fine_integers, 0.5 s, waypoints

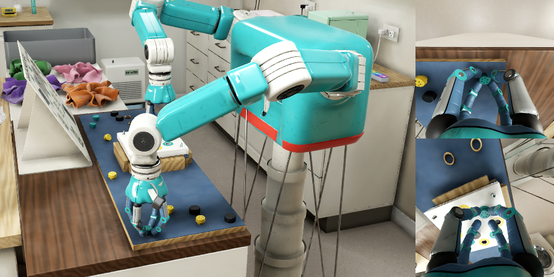R 394 -56 95, -1 0 -100, -35 94 0, 23, tips 0 -18 123, 18 0 123, 0 18 123, -18 0 123. L 560 345 35, -1 -1 -100, 74 67 -1, 19, tips 0 15 123, 16 0 123, 0 -17 123, -17 0 123. Base. Camera 847 1300 656, -37 -84 -39, -92 39 3
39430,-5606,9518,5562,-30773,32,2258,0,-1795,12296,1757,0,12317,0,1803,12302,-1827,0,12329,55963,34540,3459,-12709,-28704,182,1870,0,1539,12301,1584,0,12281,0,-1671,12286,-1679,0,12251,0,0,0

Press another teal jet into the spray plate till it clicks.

39427,-5479,8881,5554,-30764,31,0,0,-536,11851,207,0,11600,0,168,11614,-209,0,11606,54526,29242,6648,-11804,-29136,206,20,0,-413,11058,-1182,0,10437,0,1123,10451,995,0,10534,5,-1,0
